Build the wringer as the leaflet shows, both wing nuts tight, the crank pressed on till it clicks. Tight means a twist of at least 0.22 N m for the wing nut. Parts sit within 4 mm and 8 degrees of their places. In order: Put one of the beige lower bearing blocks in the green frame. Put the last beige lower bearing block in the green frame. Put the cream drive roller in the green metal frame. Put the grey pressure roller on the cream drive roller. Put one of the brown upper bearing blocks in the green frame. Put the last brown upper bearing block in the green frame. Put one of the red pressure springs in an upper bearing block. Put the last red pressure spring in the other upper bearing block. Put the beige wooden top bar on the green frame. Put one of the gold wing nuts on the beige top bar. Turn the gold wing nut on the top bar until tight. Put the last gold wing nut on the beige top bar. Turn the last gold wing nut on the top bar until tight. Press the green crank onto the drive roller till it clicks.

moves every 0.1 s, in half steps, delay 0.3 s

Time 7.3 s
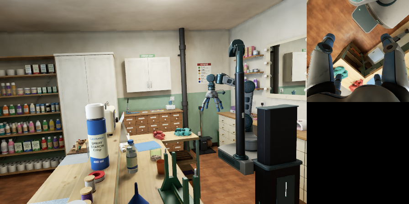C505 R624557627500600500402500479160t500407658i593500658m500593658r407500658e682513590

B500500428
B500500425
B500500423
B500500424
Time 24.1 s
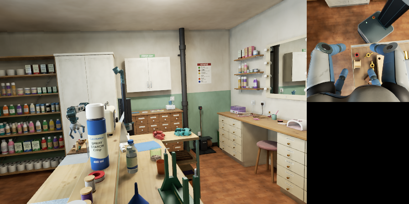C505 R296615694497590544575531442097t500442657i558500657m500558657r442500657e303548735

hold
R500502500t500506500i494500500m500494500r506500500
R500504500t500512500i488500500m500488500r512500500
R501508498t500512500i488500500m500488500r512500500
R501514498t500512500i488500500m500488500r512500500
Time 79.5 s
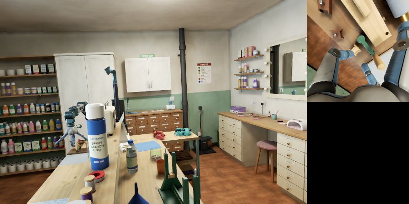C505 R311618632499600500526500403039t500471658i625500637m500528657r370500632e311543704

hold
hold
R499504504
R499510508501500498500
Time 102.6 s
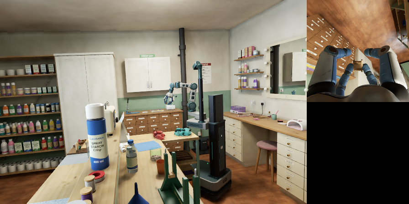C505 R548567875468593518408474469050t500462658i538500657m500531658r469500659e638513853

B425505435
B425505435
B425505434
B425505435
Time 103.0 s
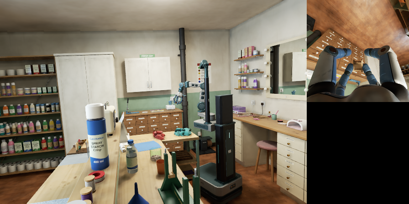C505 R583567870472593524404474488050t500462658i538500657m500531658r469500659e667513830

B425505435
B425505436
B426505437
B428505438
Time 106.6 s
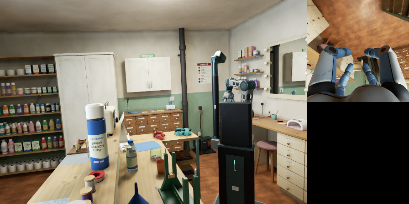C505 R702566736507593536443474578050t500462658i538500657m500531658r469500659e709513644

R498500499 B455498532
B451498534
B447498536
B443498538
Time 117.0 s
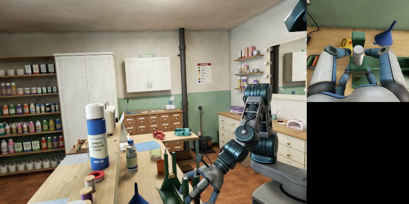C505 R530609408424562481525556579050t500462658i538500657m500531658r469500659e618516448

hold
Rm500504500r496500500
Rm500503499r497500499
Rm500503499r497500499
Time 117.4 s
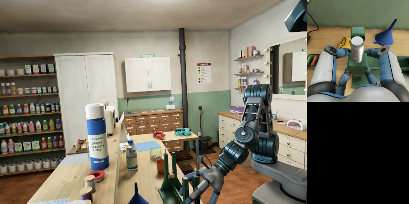C505 R530611408424562481525556579050t500462658i538500657m500531658r469500659e618516447

Rm500503499r497500499
Rm500505500r495500500
Rm500506500r495500500
Rr495500500
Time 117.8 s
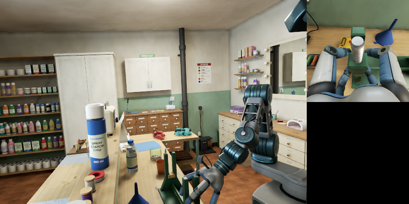C505 R530611408424562481525556579054t500462658i538500657m500534658r466500658e618516447

hold
hold
hold
R500496500t500492500i508500500m500506500r494500499
R500488500
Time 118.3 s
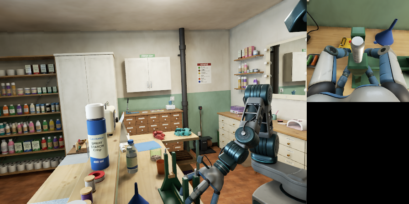C505 R530611408424562481525556579060t500462658i538500657m500540657r460500658e618516447

R500472500
R500458500r498500500
R500440500501500498500
R498428499502500494500
R496426501503500486500
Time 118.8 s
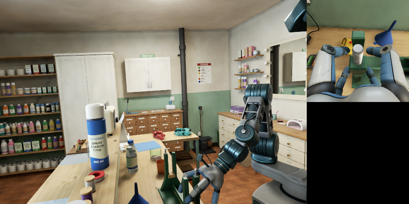C505 R530608408424562481525556579073t500454658i545500657m500546658r454500657e619516449

R492434499506500477500
R490444499509500467500
R489450496510500459500
R489452496511500455500
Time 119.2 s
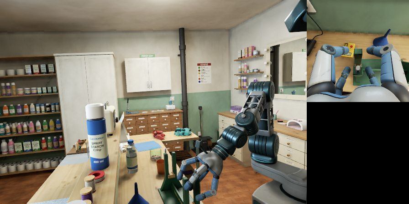C505 R530594408427565481528554580074t500454658i546500657m500546658r454500657e626513456

R488450498510500457500
R490440499510498465500
R494430504510496476500
R506428521512484489500
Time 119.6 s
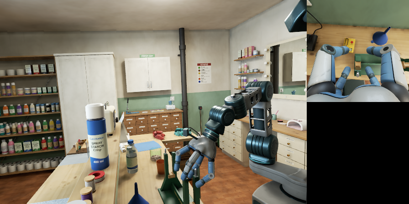C505 R528583408447584486540539583074t500454658i546500657m500546658r454500657e622513455

R515432539515470501500
R524450567523452508500
R530472586532438506500
R532492599539426503500
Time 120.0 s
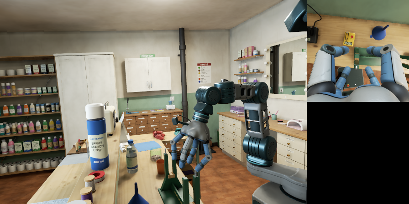C505 R528569409464593490541525588074t500454658i546500657m500546658r454500657e614514451

R526500604544420502500
R523506609544420500500
R520506612545420498500
R521506613544420496500
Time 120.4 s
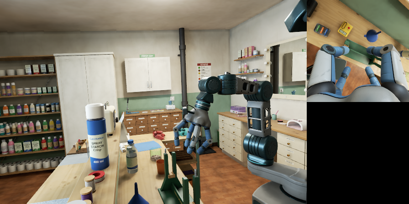C505 R534562426463593494499506600074t500454658i546500657m500546658r454500657e623513457

R526506610544422496500
R532506608542424493500
R536506607541424491500
R540506606540424488500
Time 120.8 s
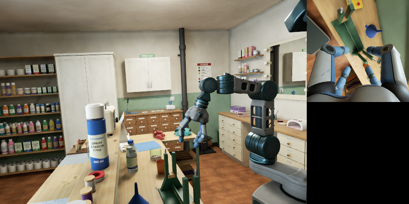C505 R539563450465594502443477579074t500454658i546500657m500546658r454500657e631513461

R547506604540424486500
R553504600541424484500
R559504596540422480500
R561506594539422477500
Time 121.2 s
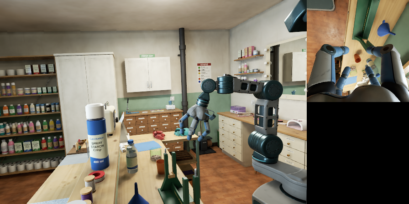C505 R546564473467594511410465528074t500454658i546500657m500546658r454500657e639513464

R563506590538422475500
R557506582534428475500
R546504570528438480500
R532504551520456485500
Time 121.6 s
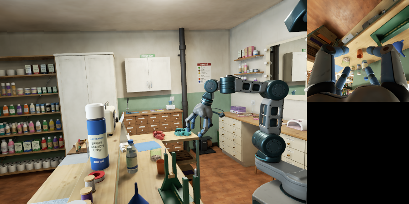C505 R559565493471594519409478466074t500454658i546500657m500546658r454500657e646513464

R519502532514474490500
R508502515508488494500
hold
hold
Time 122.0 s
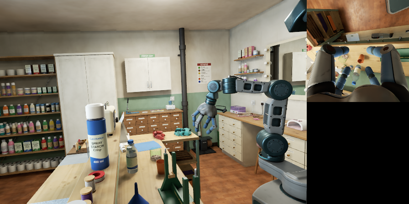C505 R569566508474593525432501427074t500454658i546500657m500546658r454500657e651513464

hold
hold
hold
B501500498
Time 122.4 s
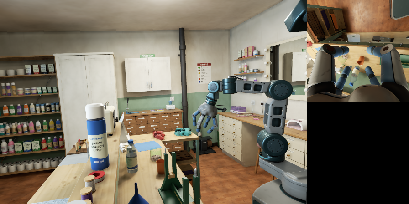C505 R570566510475593527436505423074t500454658i546500657m500546658r454500657e651513464

B506500494
B513500488
B520500482
B526499475
R501500503 B532499469
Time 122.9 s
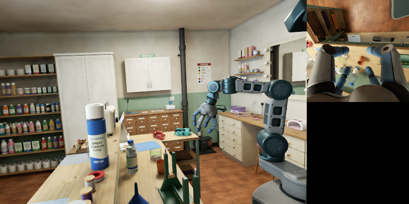C505 R570566511475593528436505424074t500454658i546500657m500546658r454500657e651513465

B539499465
B545499462
B549498455
B554497450
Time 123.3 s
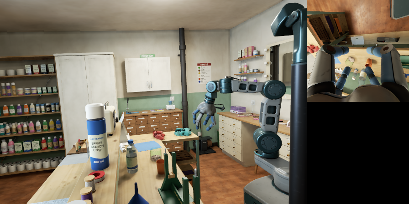C505 R574566528477593529430505429074t500454658i546500657m500546658r454500657e651513476

B559497447
R501500503 B562497446
B565496442
B568496439
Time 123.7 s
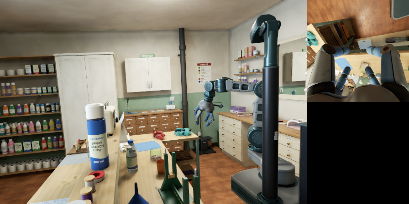C505 R583566558481593532421505439074t500454658i546500657m500546658r454500657e652513496

R503500503 B570496438
B572496437
B573495435
B572495435
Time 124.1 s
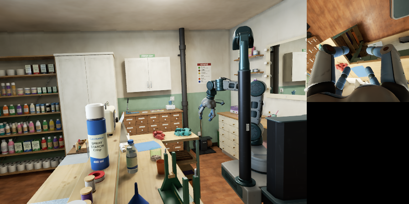C505 R601566596487593535412505454074t500454658i546500657m500546658r454500657e658513522

B571496437
B570496439
B569496439
B566496440
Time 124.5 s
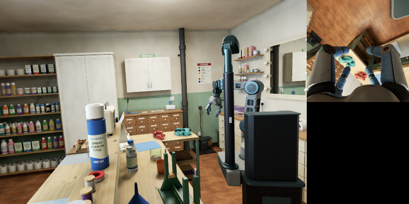C505 R630566634494593537404505472074t500454658i546500657m500546658r454500657e671513550

B563496444
B559497448
B555497453
B550497456
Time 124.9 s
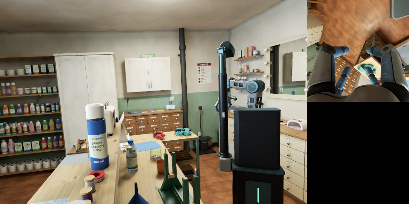C505 R663567663501593537401505490074t500454658i546500657m500546658r454500657e687513574

B545498459
R499500497 B540498466
B534498471
B527499476
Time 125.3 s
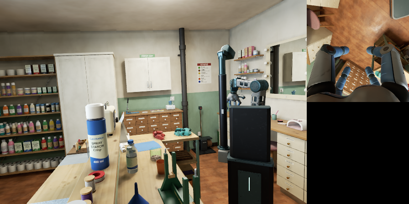C505 R693566682507593536400505506074t500454658i546500657m500546658r454500657e704513590

R498498499 B521499484
R496498499 B514499489
B508499493
hold
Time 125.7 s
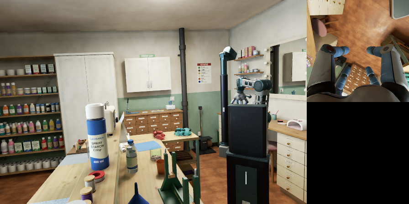C505 R714567692510593536401505515074t500454658i546500657m500546658r454500657e715513599

hold
hold
hold
B500500500
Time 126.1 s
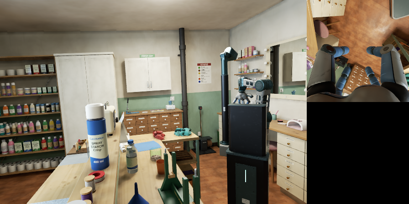C505 R718566694511593535402505517074t500454658i546500657m500546658r454500657e718513602

B502500502
B505500504
B508500507
B512500511
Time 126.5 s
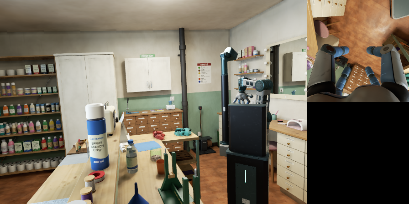C505 R718566694511593535402505517074t500454658i546500657m500546658r454500657e718513601

B516500515
B519500518
B522501520
B526501523
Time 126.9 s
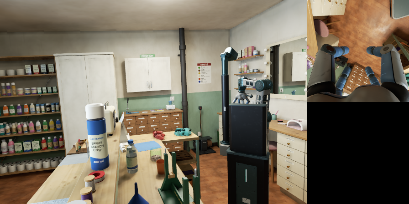C505 R719566697511593536401505516074t500454658i546500657m500546658r454500657e720513605

R499500502 B530501525
B533501528
B536502531
B539502533
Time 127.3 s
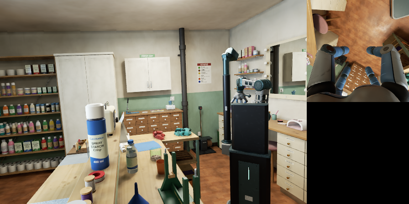C505 R718566707509593536401505511074t500454658i546500657m500546658r454500657e724513615

B542502533
B545502534
B548502536
B551503538
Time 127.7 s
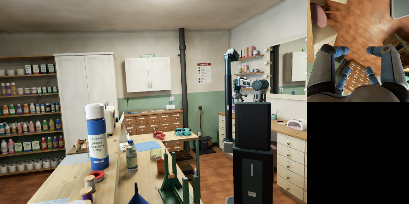C505 R715566723506593537400505503074t500454658i546500657m500546658r454500657e729513631

B553503540
B555503540
R498500499 B558503540
B561503542
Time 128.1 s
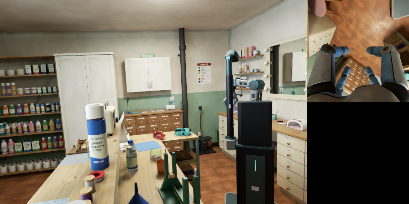C505 R710566744502593537400505492074t500454658i546500657m500546658r454500657e733513654

B563503544
B564503545
B566504547
B568504548
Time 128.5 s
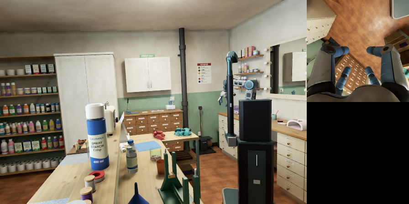C505 R701566768497593537402505479074t500454658i546500657m500546658r454500657e736513682

B569504548
B570504549
B572504551
B573504551
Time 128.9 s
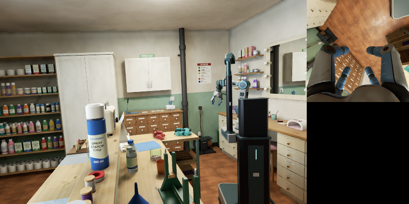C505 R687566794491593536406505465074t500454658i546500657m500546658r454500657e734513714

B574504552
B575504553
B576504554
B576504554
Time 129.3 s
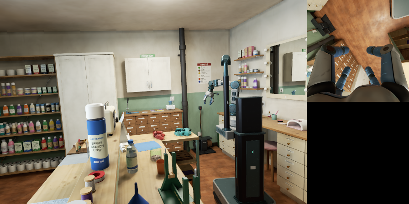C505 R668566819486593534413505451074t500454658i546500657m500546658r454500657e727513748

B576504555
B575505554
B575505554
B576504553
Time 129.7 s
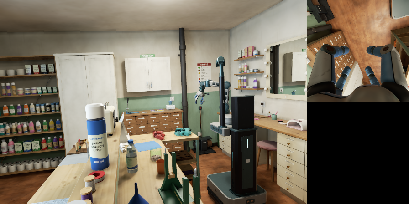C505 R644566843480593531423505437074t500454658i546500657m500546658r454500657e714513782

B576504552
B575504553
B574504552
B573504551
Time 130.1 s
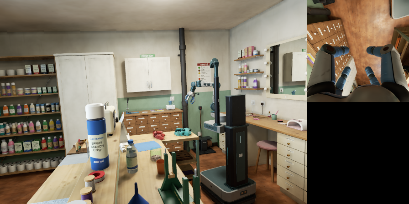C505 R615566861475593528434505425074t500454658i546500657m500546658r454500657e695513814

B571504550
B570504548
B569503547
B568503546
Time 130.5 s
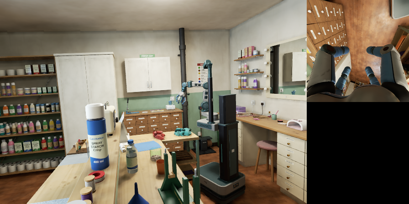C505 R585566875471593523448505415074t500454658i546500657m500546658r454500657e671513842

B566503546
B564503545
B562503542
B561502540
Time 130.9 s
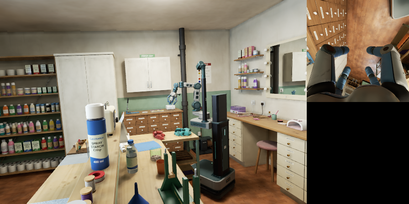C505 R555566883468593518462505408074t500454658i546500657m500546658r454500657e645513863

B558502539
B556502539
B553502537
B550502534
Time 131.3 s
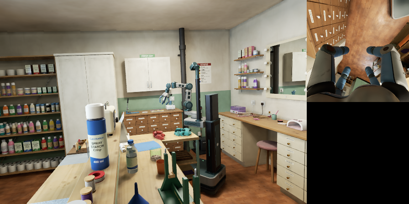C505 R527566887466593514475505403074t500454658i546500657m500546658r454500657e619513880

B548501532
B545501530
B542501529
B539501528
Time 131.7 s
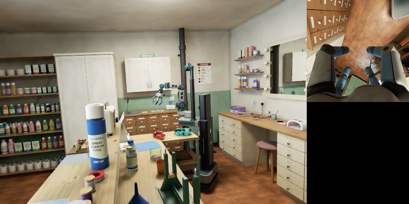C505 R503566886464593509487505401074t500454658i546500657m500546658r454500657e596513890

B536501525
B533501523
R502500501 B530500520
B527500517
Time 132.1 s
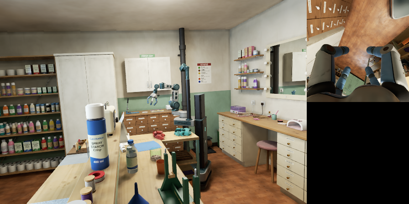C505 R484566884463593506496505400074t500454658i546500657m500546658r454500657e576513897

R501500503 B523500516
B519500515
B516500512
B513500510
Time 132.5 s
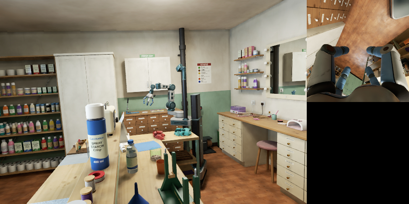C505 R471567882463593504503505400074t500454658i546500657m500546658r454500657e561513901

B509500508
B505500506
hold
hold
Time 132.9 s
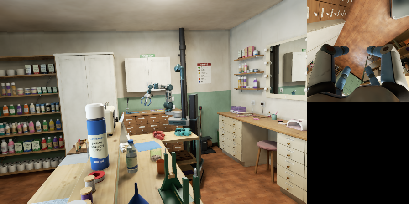C505 R463567881463593502506505400074t500454658i546500657m500546658r454500657e554513902

hold
B501500501
B505500503
B511500508
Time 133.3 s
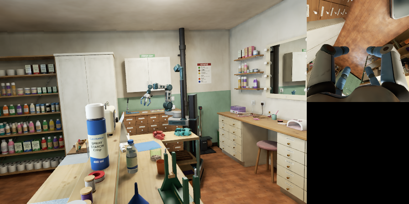C505 R462567880463593502507505400074t500454658i546500657m500546658r454500657e552513902

B517500513
B523500516
B529500520
B534501524
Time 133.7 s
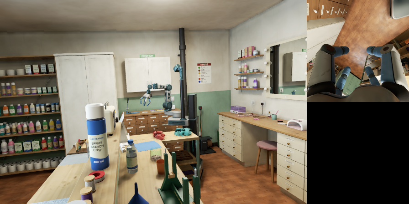C505 R460566879463593502508505400074t500454658i546500657m500546658r454500657e550513903

B539501529
R499500497 B544501531
B549501534
B553502539
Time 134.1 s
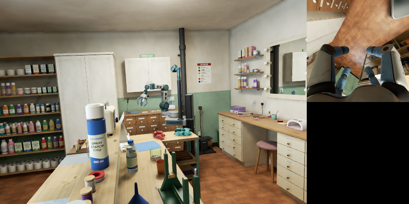C505 R448566875463593499515505401074t500454658i546500657m500546658r454500657e536513904

B557502544
B561502545
B564503547
B567503550
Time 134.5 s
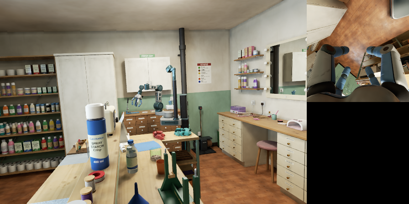C505 R429566866463593495525505403074t500454658i546500657m500546658r454500657e513513905

R501500498 B569503551
B571503551
B572504554
B573504555
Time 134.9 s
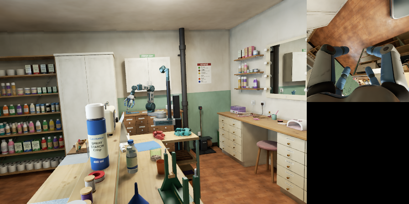C505 R404566851464593490539505408074t500454658i546500657m500546658r454500657e482513902

B573504554
B573504552
B573504553
B572504552
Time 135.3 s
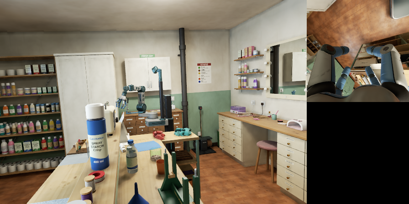C505 R380566830466593484553505416074t500454658i546500657m500546658r454500657e448513893

B570504551
B568503549
B566503547
B563503546
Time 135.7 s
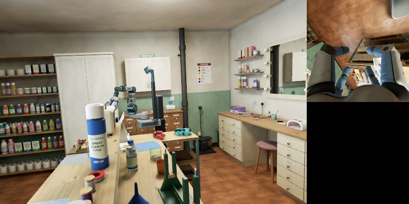C505 R358566806469593479566505425074t500454658i546500657m500546658r454500657e416513879

B559503545
B555503541
B552502537
B548502533
